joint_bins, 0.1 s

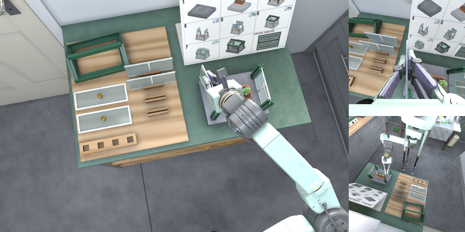R joints 69 101 -64 108 -90 70 27, 802 -49 238, 67 22 -71, 31 -95 0, 2. Torso joints 590. Base. Camera 519 84 1035, 22 -2 -98, -8 -100 1

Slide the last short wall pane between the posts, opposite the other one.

130 131 127 131 123 129 141 0 128 128 128 128
